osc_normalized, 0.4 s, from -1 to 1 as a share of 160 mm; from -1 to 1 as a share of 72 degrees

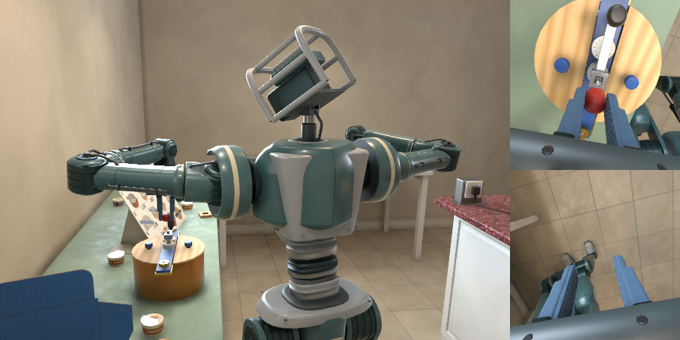R 349 -366 250, 0 1 -100, -27 -96 0, 43. L 345 314 234, -1 1 -100, -26 -97 -1, 23. Base. Camera -889 504 654, 91 -36 -22, -36 -93 1

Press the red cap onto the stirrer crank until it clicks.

[0.000, 0.000, 0.000, 0.000, 0.000, 0.000, 0.23, -0.001, -0.017, -0.010, 0.003, 0.000, -0.006, 1.00, 0.000, 0.000, 0.000]
